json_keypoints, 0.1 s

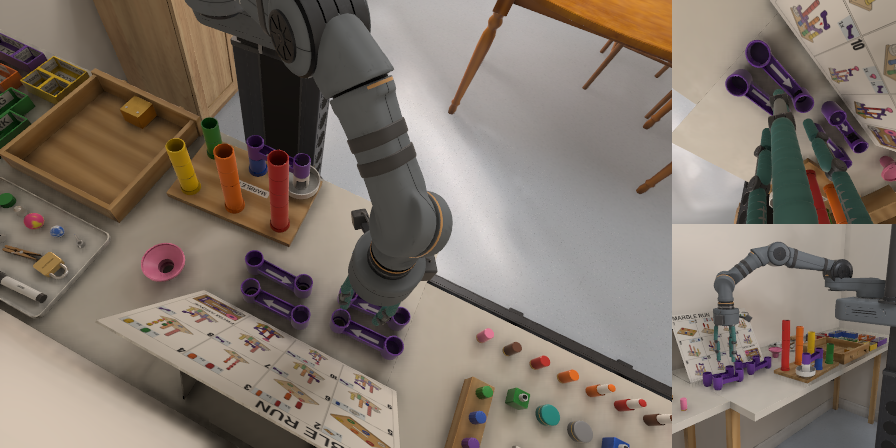R 493 430 110, -1 0 -100, 100 -8 -1, 56. Base. Camera 747 394 791, -49 -9 -87, -36 93 11
{"arm": {"points": [493.9, 430.2, 230.3, 455.1, 432.8, 110.5, 531.2, 426.8, 110.1]}, "base": [0.0, 0.0, 0.000]}

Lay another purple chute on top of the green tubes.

{"arm": {"points": [524.4, 449.4, 213.3, 487.5, 453.4, 93.0, 563.5, 446.9, 93.6]}, "base": [0.0, 0.1, 0.000]}
